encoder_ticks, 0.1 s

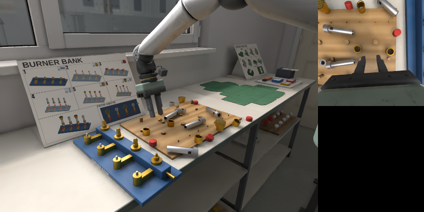R joints 45 65 -17 63 20 73 1, 409 -474 68, -12 29 -95, 91 41 1, 32. Torso joints 543. Base. Camera 655 156 358, -35 -86 -36, -93 37 1
2564,2789,1858,2763,2276,2877,2065,32,543,0,0,2048

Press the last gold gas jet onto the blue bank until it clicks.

2572,2731,1864,2882,2244,2676,1915,32,543,0,0,2048
